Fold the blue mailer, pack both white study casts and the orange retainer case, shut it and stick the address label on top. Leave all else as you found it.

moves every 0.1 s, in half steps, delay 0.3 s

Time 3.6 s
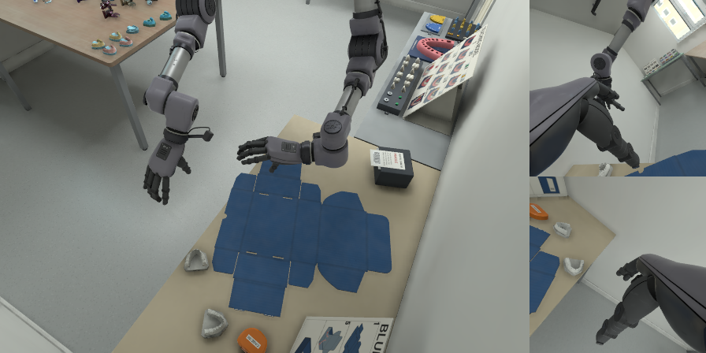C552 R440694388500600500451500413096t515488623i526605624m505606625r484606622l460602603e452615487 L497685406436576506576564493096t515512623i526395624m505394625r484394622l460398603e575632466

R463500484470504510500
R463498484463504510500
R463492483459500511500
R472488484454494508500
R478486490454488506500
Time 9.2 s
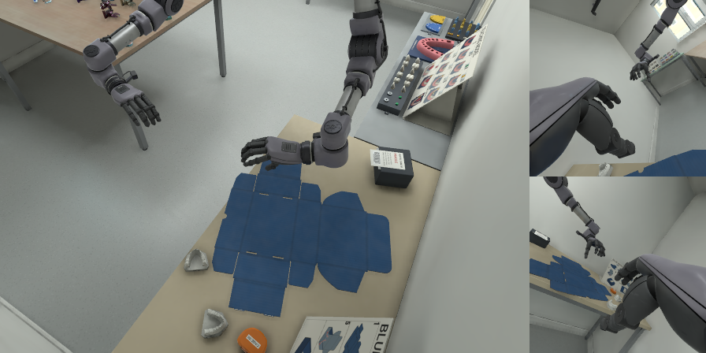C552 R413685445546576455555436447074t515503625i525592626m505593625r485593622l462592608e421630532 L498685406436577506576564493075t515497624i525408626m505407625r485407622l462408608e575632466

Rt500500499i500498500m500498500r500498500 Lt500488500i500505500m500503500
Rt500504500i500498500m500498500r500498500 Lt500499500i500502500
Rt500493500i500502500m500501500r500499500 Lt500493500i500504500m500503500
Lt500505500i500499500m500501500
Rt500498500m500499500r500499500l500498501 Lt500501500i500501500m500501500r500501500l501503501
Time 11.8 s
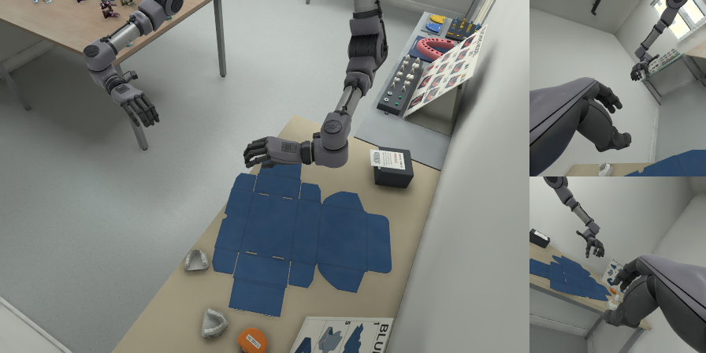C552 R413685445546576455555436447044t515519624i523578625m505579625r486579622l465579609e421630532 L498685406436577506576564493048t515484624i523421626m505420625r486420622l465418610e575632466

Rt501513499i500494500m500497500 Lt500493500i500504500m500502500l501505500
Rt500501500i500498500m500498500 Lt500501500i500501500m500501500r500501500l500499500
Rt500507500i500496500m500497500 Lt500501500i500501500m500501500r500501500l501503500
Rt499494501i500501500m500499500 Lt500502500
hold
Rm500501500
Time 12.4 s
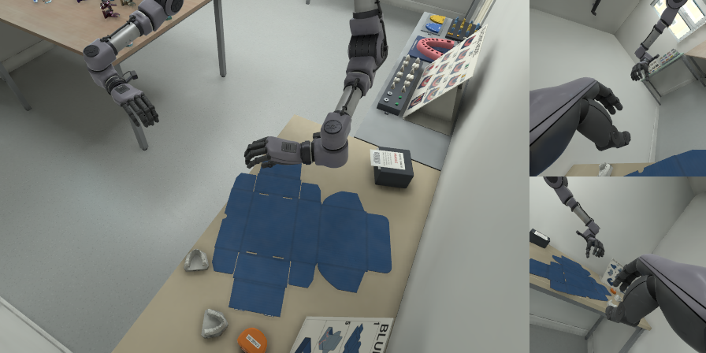C552 R413685445546576455555436447037t516524624i523575625m505576625r487577622l466577609e421630532 L498685406436577506576564493042t515481624i523425626m505423625r487423622l465422610e575632466

Rt500498500
hold
B501499502
B503496507
B505492514
B508488521
B510484527
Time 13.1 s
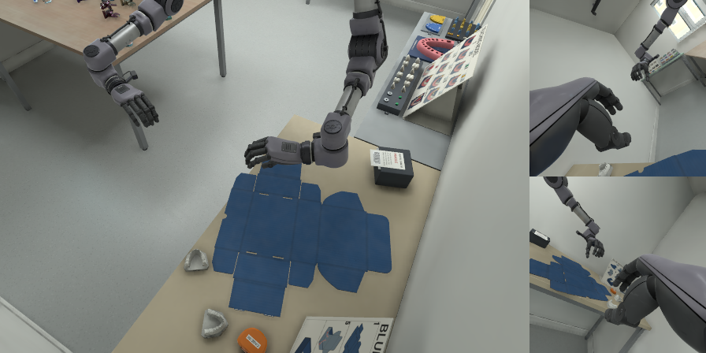C552 R413685445547576455555436447043t515518625i523576625m505576625r487576622l466577609e420630532 L498685406436577506576564493043t515483624i523425626m505424625r487424622l466424610e575632466

B513481533
B515478539
B518474546
B520471550
B523468556
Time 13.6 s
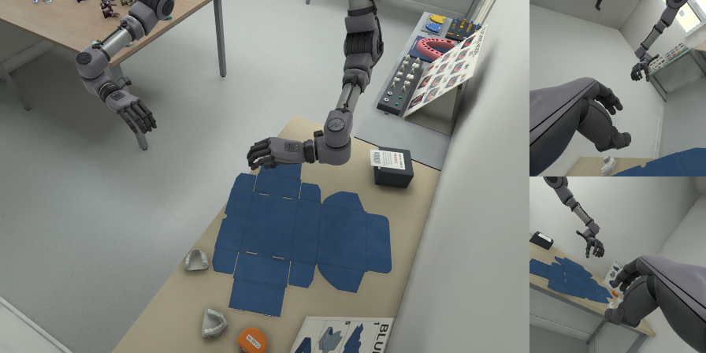C552 R412685437550576459559436452043t515518625i523576625m505576625r487576622l466577609e413630524 L499685405436576501576564499043t515483624i523425626m505424625r487424622l466424610e572632471

B525466561
B526464565
B528461571
B530459574
B532457578
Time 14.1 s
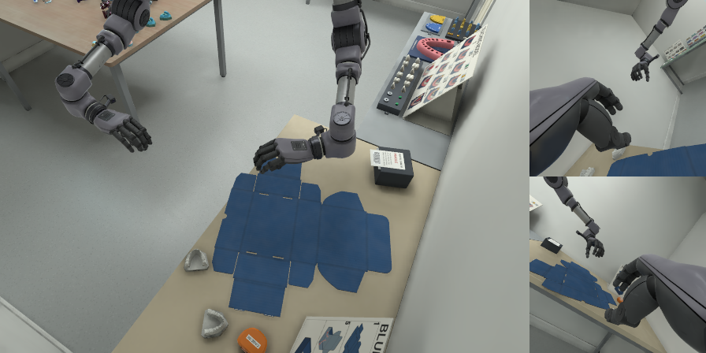C552 R412685417557576469567436463043t515518625i523576625m505576625r487576622l466577609e397630504 L504685402436576489575564513043t515483624i523425626m505424625r487424622l466424610e563632480

B534455581
B535454584
B536452587
B536452587
B537451589
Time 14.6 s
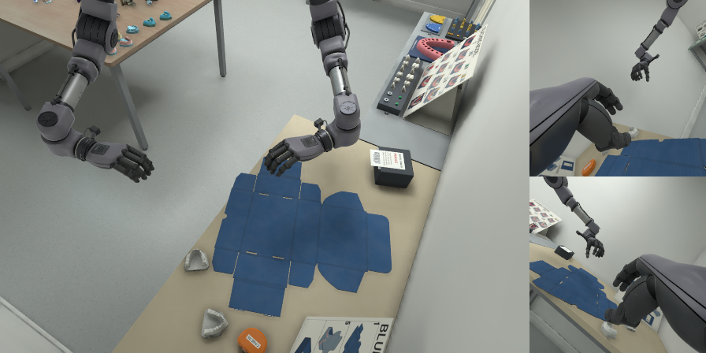C552 R419686391563576485574436482043t515518625i523576625m505576625r487576622l466577609e381630470 L512685400442577473569564532043t515483624i523425626m505424625r487424622l466424610e548632491

B538451591
B538450592
B538450591
B538450591
B537451589
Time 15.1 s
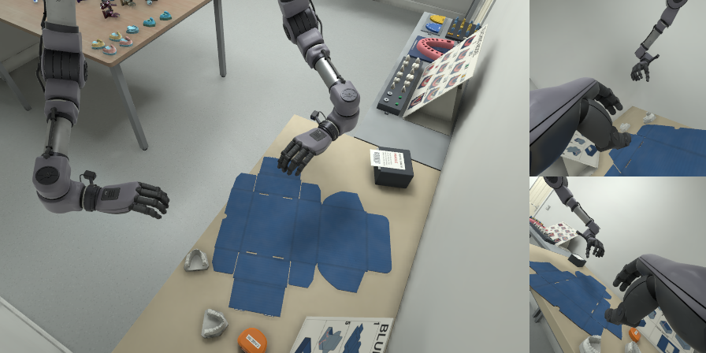C552 R433686365564576503576436504043t515518625i523576625m505576625r487576622l466577609e375630426 L520685400451577458558564550043t515483624i523425626m505424625r487424622l466424610e527632498

B536452588
B535453586
B534454583
B533456579
B532457577
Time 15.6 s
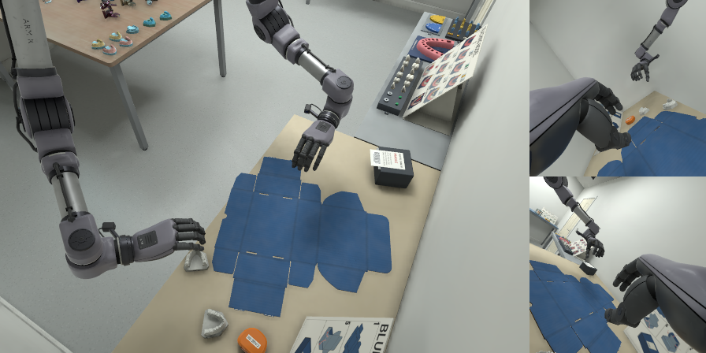C552 R460686341559576526570435530043t515518625i523576625m505576625r487576622l466577609e383630382 L529685404469577443537564567043t515483624i523425626m505424625r487424622l466424610e504632498

B531459575
B529461571
B527463566
B524466561
B522469555
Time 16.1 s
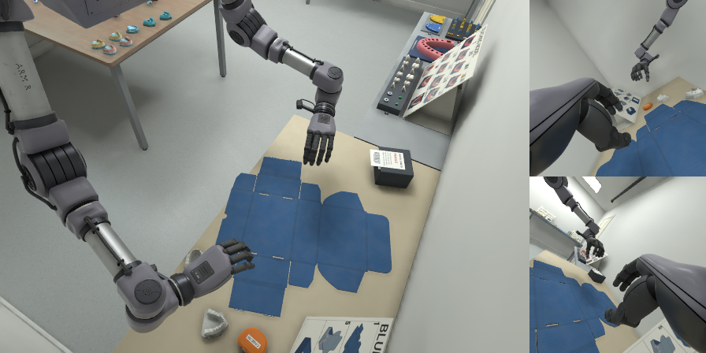C552 R487685329550576541559436549043t515518625i523576625m505576625r487576622l466577609e401630347 L536685408486576437516564575043t515483624i523425626m505424625r487424622l466424610e485632492

B520472551
B517475544
B514479538
B512481533
B510485525
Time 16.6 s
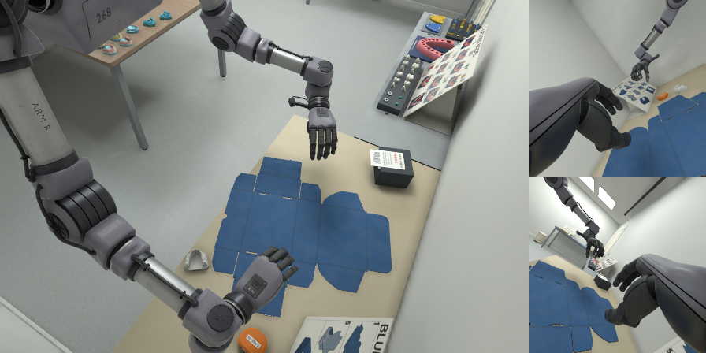C552 R509685325540576551547436560043t515518625i523576625m505576625r487576622l466577609e421630325 L540685413500577436500564577043t515483624i523425626m505424625r487424622l466424610e472632484

B508492519
B506497513
B503500507
hold
hold
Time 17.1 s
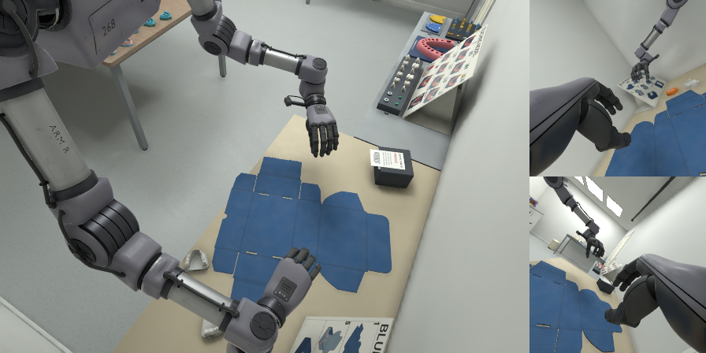C552 R520685325534577554541436565043t515518625i523576625m505576625r487576622l466577609e433630315 L541685416507576436492565576043t515483624i523425626m505424625r487424622l466424610e467632480

hold
hold
R500502500 L500502500
R500510500e500510500 L500510500e500510500
R500524500e500526500 L500524500e500526500
